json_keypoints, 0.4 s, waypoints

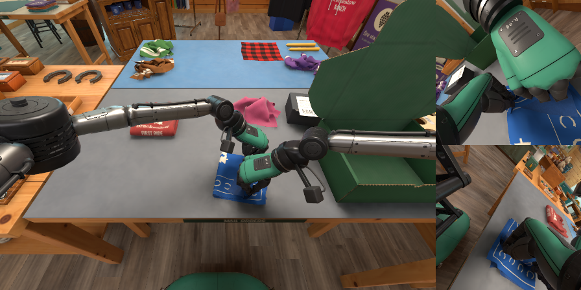R 364 -89 29, 0 0 -100, 6 100 0, 0, tips 13 38 125, 18 48 125, 4 48 126, -12 47 122, -28 48 109. L 471 -107 28, 0 0 -100, 0 100 0, 0, tips 15 -39 126, 21 -51 126, 3 -49 126, -13 -47 122, -28 -49 109. Base. Head 0 43. Camera 133 0 499, 65 0 -76, 0 -100 0
{"right": {"points": [364.0, -88.9, 148.7, 363.4, -99.4, 28.7, 364.6, -79.4, 28.7], "thumb": [12.7, 38.5, 125.2], "index": [17.6, 47.9, 124.6], "middle": [4.0, 48.3, 125.5], "ring": [-12.4, 47.4, 121.9], "little": [-28.1, 48.5, 109.2]}, "left": {"points": [470.6, -106.6, 148.4, 471.2, -96.7, 28.4, 471.2, -116.7, 28.4], "thumb": [14.5, -38.9, 126.0], "index": [21.2, -50.7, 125.6], "middle": [2.9, -48.5, 126.3], "ring": [-12.8, -46.7, 121.9], "little": [-28.0, -48.8, 109.3]}, "base": [0.0, 0.0, 0.000], "head": [-0.001, 0.749]}

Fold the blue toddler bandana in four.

{"right": {"points": [363.3, -92.2, 148.4, 362.2, -110.9, 28.4, 364.4, -74.5, 28.3], "thumb": [14.9, 26.7, 124.1], "index": [20.3, 65.3, 124.7], "middle": [4.4, 66.0, 125.2], "ring": [-13.6, 70.3, 123.8], "little": [-28.3, 69.0, 109.5]}, "left": {"points": [471.0, -111.0, 146.4, 471.5, -92.8, 26.4, 471.6, -129.5, 26.4], "thumb": [14.6, -26.9, 124.0], "index": [21.1, -65.9, 125.7], "middle": [3.8, -66.4, 125.4], "ring": [-12.8, -67.8, 121.8], "little": [-28.3, -68.8, 109.5]}, "base": [0.2, 0.0, 0.000]}
